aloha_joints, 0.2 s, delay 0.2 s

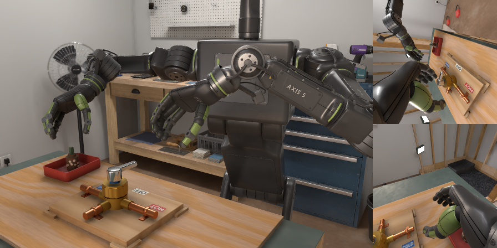R joints 129 94 -126 137 43 -66 119, 440 -349 164, 51 39 -77, 61 -79 1, 66, tips 15 6 124, 21 88 126, 4 87 125, -13 88 122, -27 90 109. L joints 69 25 -56 111 78 -68 -52, 449 -52 182, 56 -27 -78, 43 90 0, 55, tips 15 -12 125, 21 -82 125, 4 -82 125, -12 -83 122, -27 -85 110. Torso joints 422. Base. Camera 1094 258 405, -89 -39 -26, -40 92 -1
[1.200, 0.435, -0.974, 1.936, 1.362, -1.183, -0.905, 0.57, 0.015, -0.012, 0.125, 0.021, -0.082, 0.125, 0.004, -0.082, 0.125, -0.012, -0.083, 0.122, -0.027, -0.085, 0.110, 2.244, 1.645, -2.207, 2.395, 0.759, -1.147, 2.076, 0.69, 0.015, 0.006, 0.124, 0.021, 0.088, 0.126, 0.004, 0.087, 0.125, -0.013, 0.088, 0.122, -0.027, 0.090, 0.109, 0.422, 0.000, 0.000, 0.000]

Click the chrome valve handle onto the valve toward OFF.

[1.190, 0.461, -0.964, 1.970, 1.370, -1.179, -0.923, 0.58, 0.015, -0.012, 0.124, 0.021, -0.082, 0.125, 0.004, -0.082, 0.125, -0.012, -0.083, 0.122, -0.027, -0.084, 0.110, 2.243, 1.644, -2.208, 2.395, 0.759, -1.147, 2.077, 0.70, 0.015, 0.005, 0.124, 0.021, 0.088, 0.126, 0.004, 0.088, 0.126, -0.013, 0.088, 0.122, -0.027, 0.090, 0.109, 0.422, 0.000, 0.000, 0.000]
